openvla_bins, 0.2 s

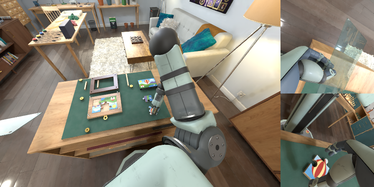R 110 99 617, 0 61 80, -50 69 -53, 69, tips 12 -2 104, 20 80 105, 5 80 105, -8 34 55. L -623 175 360, -8 -53 85, 20 -84 -50, 0, tips 13 -35 104, 17 -48 104, 4 -44 105, -10 -45 101. Base. Head -34 52. Camera 600, 0 -61 -79

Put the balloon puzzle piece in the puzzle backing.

128 128 129 128 128 128 219 128 128 128 128 128 128 128 128 128 128 128 128 128 128 128 128 128 128 0 128 128 128 128 128 128 128 128 128 128 128 128 128 128 128 128 128
